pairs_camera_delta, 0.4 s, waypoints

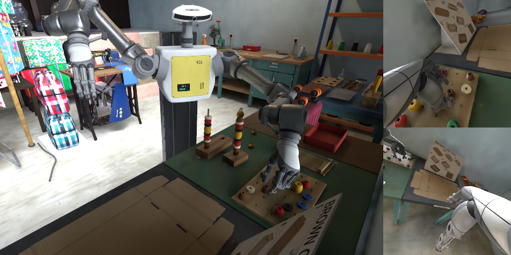R -341 -130 762, -1 89 45, 34 42 -84, 104, tips 9 -10 133, 25 112 135, 7 113 135, -11 113 131. L 238 179 699, -37 84 40, -3 -45 89, 22, tips 14 -24 134, 17 -77 135, 7 -47 80, -11 -43 71. Base. Camera 1305, 1 -90 -44

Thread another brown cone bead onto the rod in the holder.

R: position x=+0 y=+0 z=+0 rotation rx=-0.1 ry=+0.0 rz=+0.0 | L: position x=+0 y=+7 z=+4 rotation rx=+0.0 ry=+0.4 rz=-0.1 grip=-2 thumb thumb_x=+0 thumb_y=-3 thumb_z=+0 index index_x=+0 index_y=+2 index_z=+0 middle middle_x=+0 middle_y=+0 middle_z=+0 ring ring_x=+0 ring_y=+0 ring_z=+0 | base forward=+0 left=+0 turn_left=+0.0
